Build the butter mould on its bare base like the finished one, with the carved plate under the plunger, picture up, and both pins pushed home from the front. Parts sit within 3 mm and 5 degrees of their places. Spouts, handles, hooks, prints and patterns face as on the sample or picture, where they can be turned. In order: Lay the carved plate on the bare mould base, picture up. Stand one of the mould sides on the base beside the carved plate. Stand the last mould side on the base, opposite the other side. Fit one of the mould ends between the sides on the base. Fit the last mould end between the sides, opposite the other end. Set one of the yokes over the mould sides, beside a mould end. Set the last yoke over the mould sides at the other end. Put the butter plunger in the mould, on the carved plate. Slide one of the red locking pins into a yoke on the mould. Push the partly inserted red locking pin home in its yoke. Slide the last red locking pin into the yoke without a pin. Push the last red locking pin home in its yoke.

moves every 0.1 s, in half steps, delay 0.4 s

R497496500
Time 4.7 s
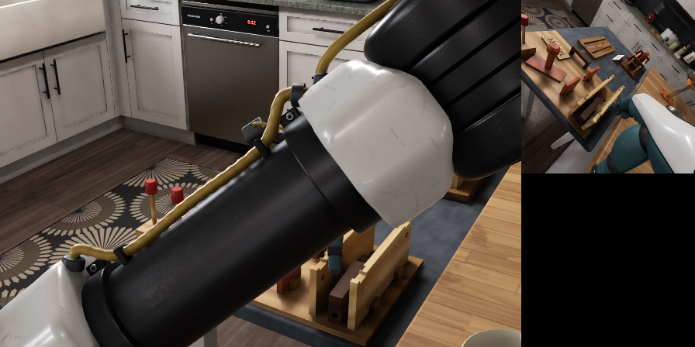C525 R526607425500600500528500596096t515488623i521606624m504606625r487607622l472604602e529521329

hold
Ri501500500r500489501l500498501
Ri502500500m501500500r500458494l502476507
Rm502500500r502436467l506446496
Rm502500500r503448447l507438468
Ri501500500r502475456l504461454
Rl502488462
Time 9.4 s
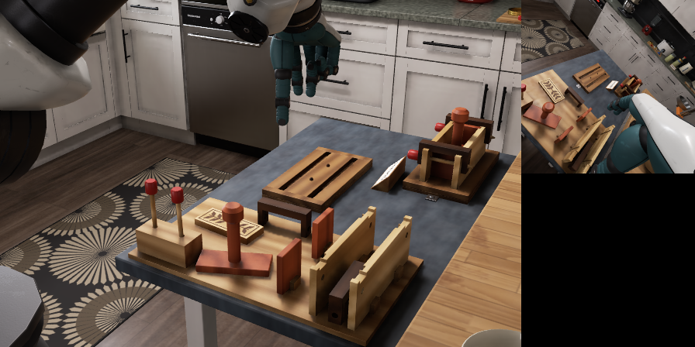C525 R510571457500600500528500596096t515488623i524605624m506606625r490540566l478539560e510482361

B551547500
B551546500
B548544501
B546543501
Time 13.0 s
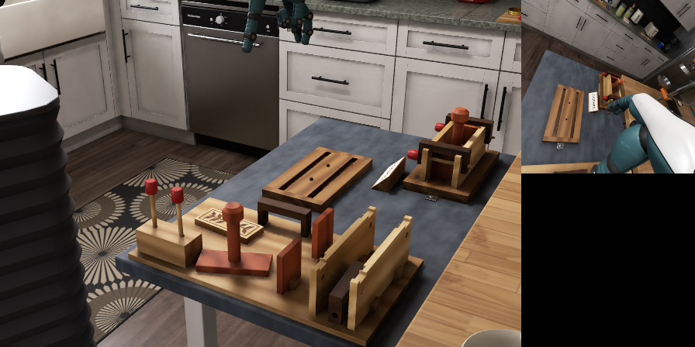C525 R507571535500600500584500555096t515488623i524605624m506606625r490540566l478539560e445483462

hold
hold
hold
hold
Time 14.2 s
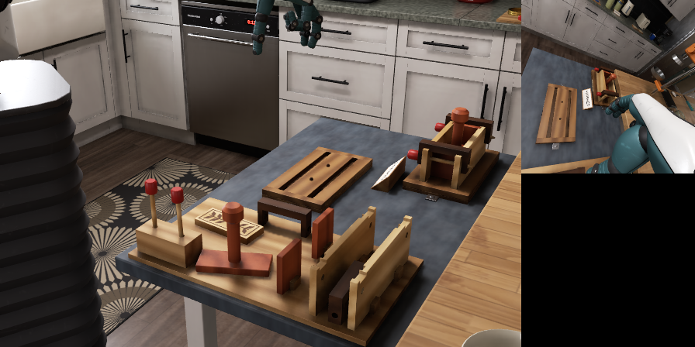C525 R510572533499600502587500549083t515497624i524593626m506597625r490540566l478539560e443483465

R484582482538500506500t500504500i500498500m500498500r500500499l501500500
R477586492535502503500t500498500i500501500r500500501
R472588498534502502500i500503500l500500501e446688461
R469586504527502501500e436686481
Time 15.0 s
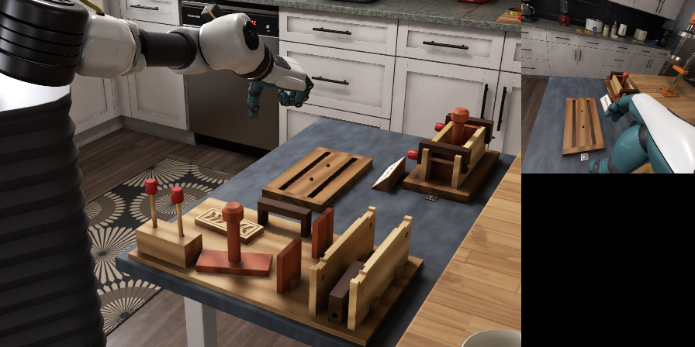C525 R505600526491588546587484546070t515504625i524589625m506590625r490540566l479539560e437542433

R444608516487488488500
R441608505467478483500
R444600486453468480500
R456584468443464482500
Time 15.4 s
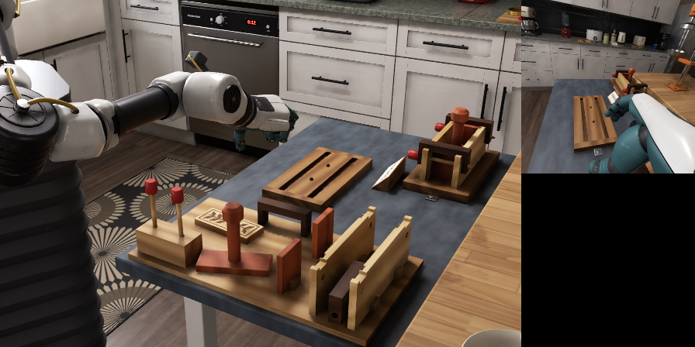C525 R498616528493584554587478545071t515504625i524590625m506590625r490540566l479539560e423573435

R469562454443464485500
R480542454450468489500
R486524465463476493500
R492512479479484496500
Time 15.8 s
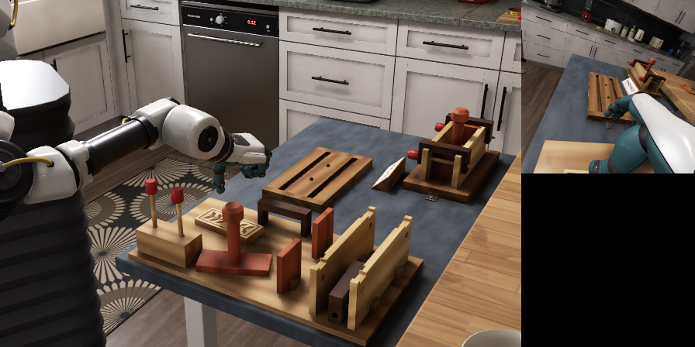C525 R487637527497594534576480562071t515504625i524590625m506590625r490540566l479539560e408595446

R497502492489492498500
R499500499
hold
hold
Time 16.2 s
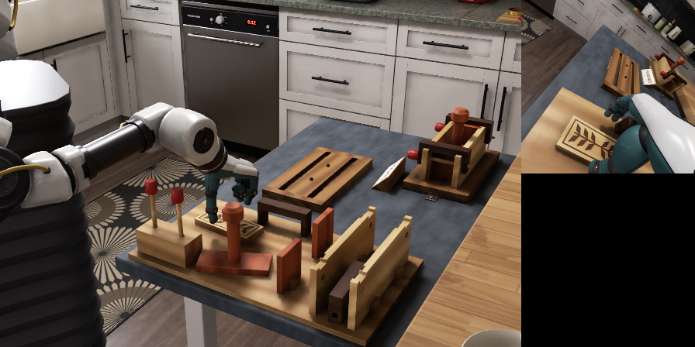C525 R483645517500600504561497579071t515504625i524590625m506590625r490540566l479539560e405598448

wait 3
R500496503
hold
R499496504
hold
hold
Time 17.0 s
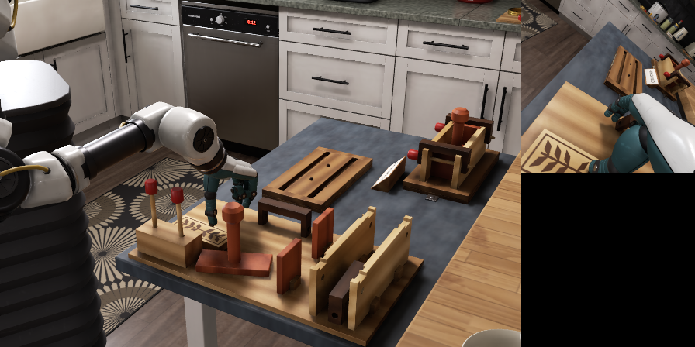C525 R483646516501600501559499581071t515504625i524590625m506590625r490540566l479539560e405598449

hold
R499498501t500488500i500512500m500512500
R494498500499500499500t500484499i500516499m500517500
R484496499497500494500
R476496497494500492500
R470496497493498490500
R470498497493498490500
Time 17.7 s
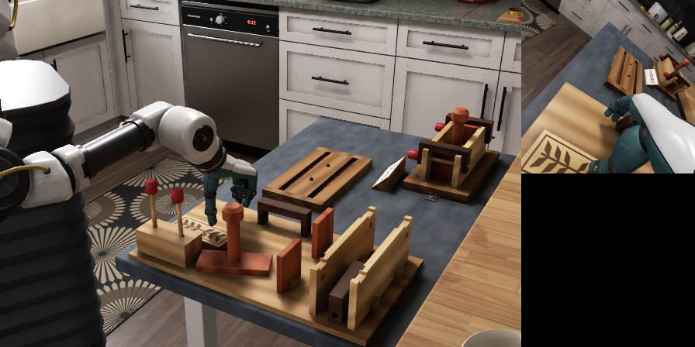C525 R483646517501600501559499580077t515501625i524593626m506592626r490540566l479539560e405598449

R472498495494498492500
R474498495494500492500
R480498498496500493500
R489498500
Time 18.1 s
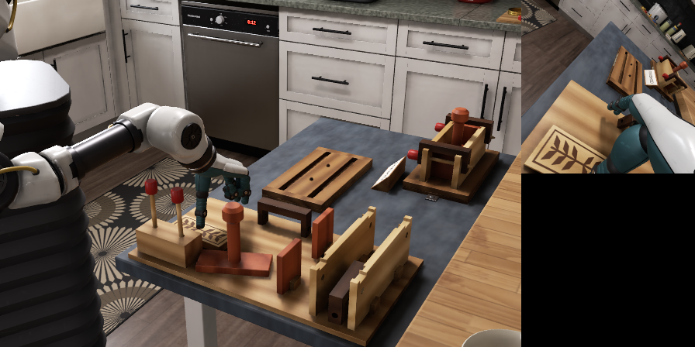C525 R479645515505600498559499581096t515488623i524606624m506607625r490540566l479539560e401598447

R494498503499500499500
hold
hold
hold
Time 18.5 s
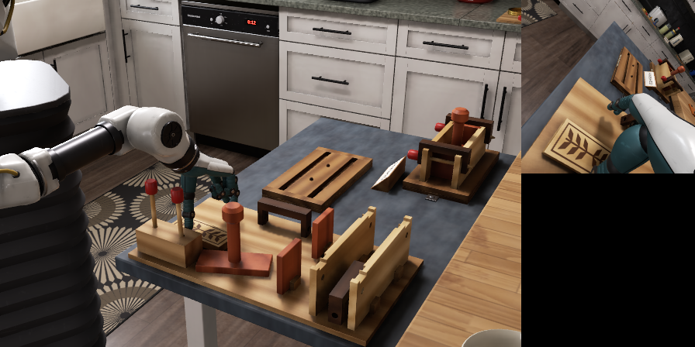C525 R474645514511599494558498581096t515488623i524606624m506607625r490540566l479539560e394597446

hold
R501500501
R501504501
R500508503
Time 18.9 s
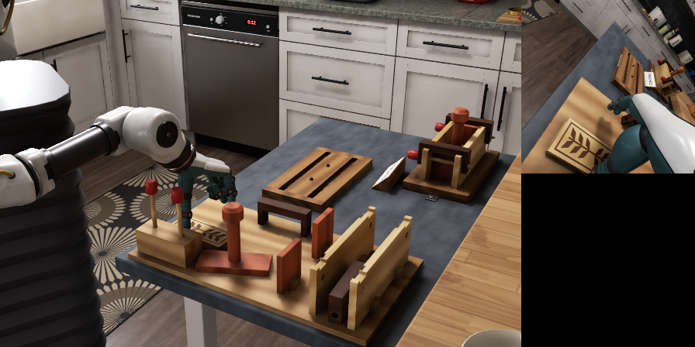C525 R474645514512599494558498581096t515488623i524606624m506607625r490540566l479539560e393598447

R500510503
R500512503
R500512503
R500512503
R500510503
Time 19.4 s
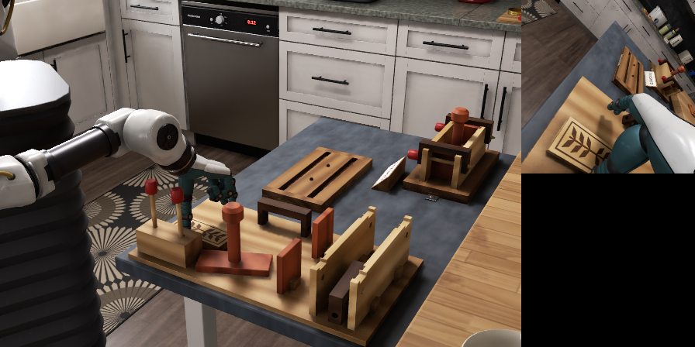C525 R474646514512599494558498581096t515488623i524606624m506607625r490540566l479539560e393598447

R500510503
R500510503
R501512501
R500508503
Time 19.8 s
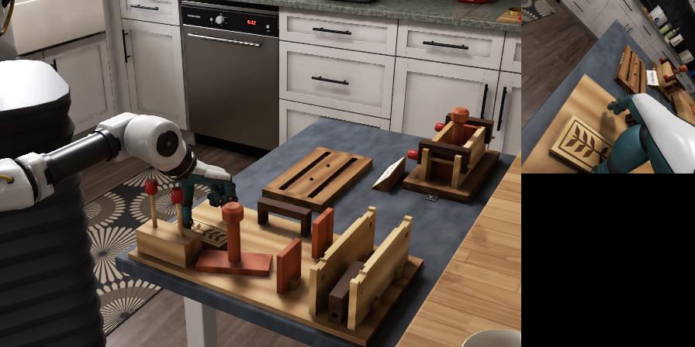C525 R474649514512599494558498581096t515488623i524606624m506607625r490540566l479539560e391600449

R500506503
hold
hold
hold
